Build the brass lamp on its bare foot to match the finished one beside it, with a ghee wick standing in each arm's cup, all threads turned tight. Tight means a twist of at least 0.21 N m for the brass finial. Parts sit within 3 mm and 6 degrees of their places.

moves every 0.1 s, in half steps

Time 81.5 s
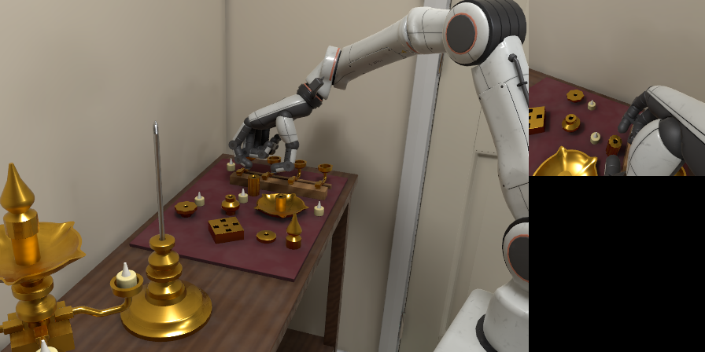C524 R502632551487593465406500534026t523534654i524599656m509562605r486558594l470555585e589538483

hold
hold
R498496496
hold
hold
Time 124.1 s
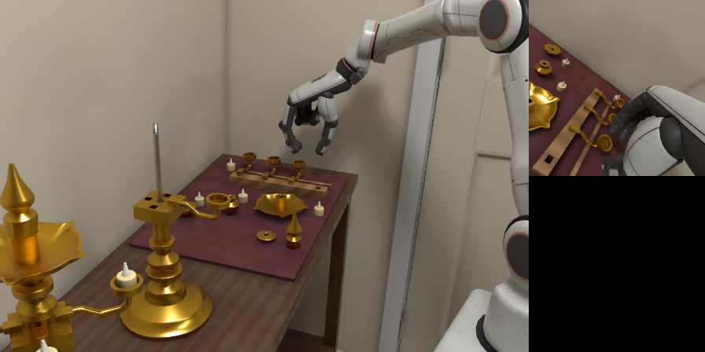C524 R530624573500600500406500533036t521537677i533595678m509595678r486557594l469556585e599532476

hold
R500498496
R500496496
hold
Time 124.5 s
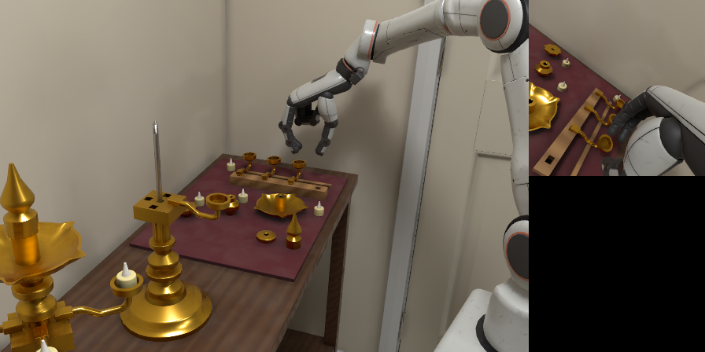C524 R530624573500600500406500533036t521537677i533595678m509595678r486557594l469556585e599531475

hold
hold
R487518500
R476538502500502500500
R479548500
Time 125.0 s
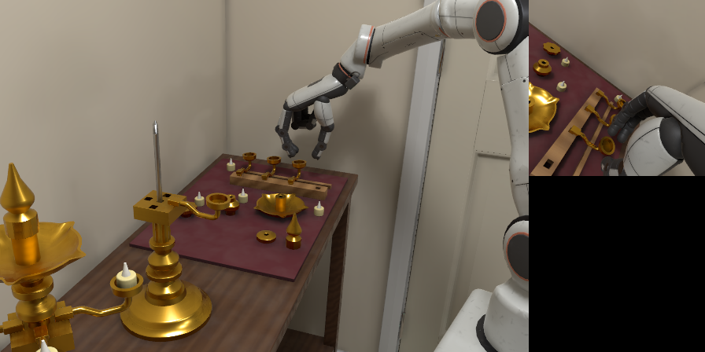C524 R528628573500600500406501534036t521537677i533595678m509595678r486557594l469556585e598533477

R490538499
R499522498
R502506499
Rm500501500
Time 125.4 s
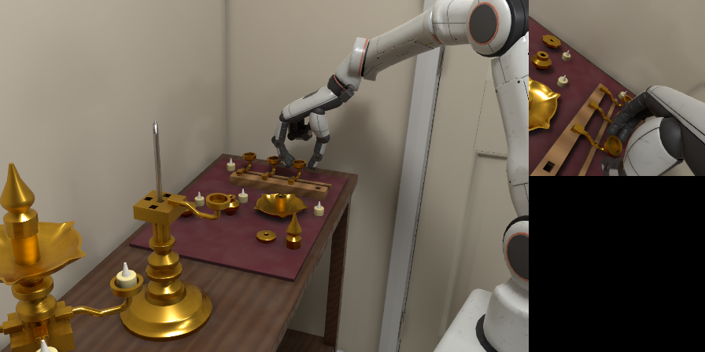C524 R526634574500600500406500534036t521537677i533595678m509595678r486557594l469556585e597534479

hold
hold
Rt500503500i500498500m500497500
Rt500505500i500496500m500495500
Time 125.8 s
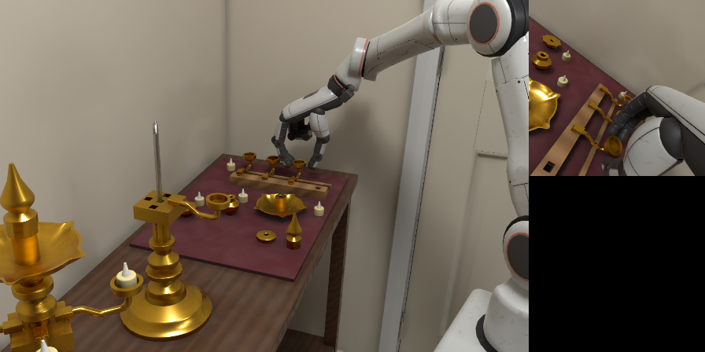C524 R526634574500600500406500534036t521538677i533595678m509595678r486557594l469556585e597534479

Rt500505500i500496500
Rt500505500i500496500m500495500
Rt500499500i500496500m500501500
Rt501506499i500498500m500497499
